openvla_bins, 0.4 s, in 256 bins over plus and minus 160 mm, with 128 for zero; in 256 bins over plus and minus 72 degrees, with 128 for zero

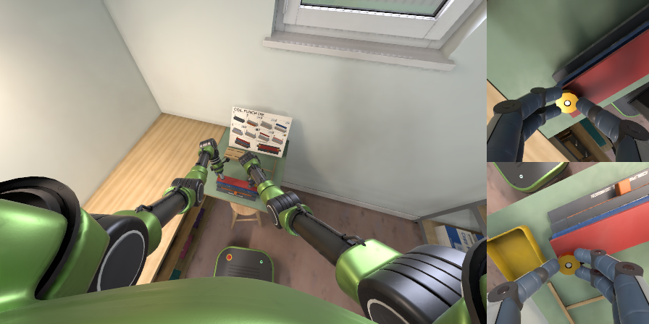R 82 142 994, 0 53 85, -83 -47 30, 16, tips 0 -18 144, 12 16 146, -12 15 145. L -149 84 1031, 0 53 85, 53 72 -45, 15, tips 0 18 144, 12 -15 145, -12 -14 145. Base. Head 7 57. Camera 1016, 0 -54 -84

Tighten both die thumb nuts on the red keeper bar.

127 128 128 128 174 200 2 128 128 128 128 128 128 128 128 128 127 128 129 128 174 198 1 128 128 129 128 128 128 128 128 128 128 128 128 128 128
